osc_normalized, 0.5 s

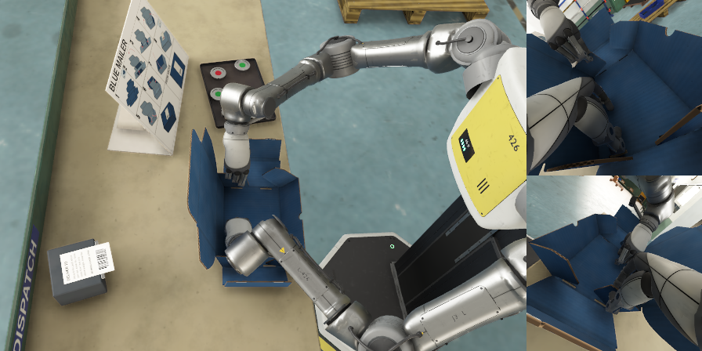R 605 -175 63, 1 0 -100, 6 100 0, 0, tips 19 44 122, 20 58 123, 7 48 67, -11 46 60. L 608 4 3, 1 0 -100, -5 100 0, 22, tips 15 -23 120, 18 -74 120, 7 -47 79, -11 -44 70. Base. Camera 725 492 1141, -15 -52 -84, -99 10 11

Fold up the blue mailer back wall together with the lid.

[-0.040, 0.000, -0.037, 0.000, 0.000, 0.000, 1.00, 0.001, 0.006, -0.002, 0.002, 0.005, 0.009, 0.000, 0.000, 0.000, 0.000, 0.000, 0.000, -0.028, 0.007, 0.460, 0.006, 0.003, -0.042, 0.50, 0.001, 0.007, -0.002, 0.000, 0.000, 0.000, 0.000, 0.000, 0.006, 0.000, 0.003, 0.006, 0.000, 0.000, 0.000]
